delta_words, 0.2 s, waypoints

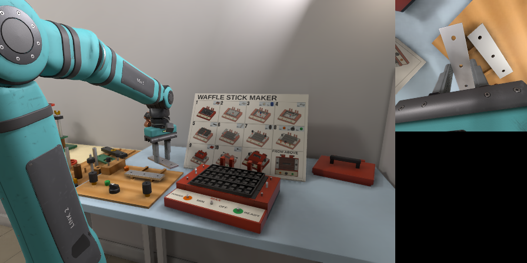R -137 309 855, -1 100 0, -74 0 -68, 36. Camera 368, -1 24 97, 100 2 0

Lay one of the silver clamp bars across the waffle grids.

R right 21 up 8 near 18 cw 12 tipright 1 close 24
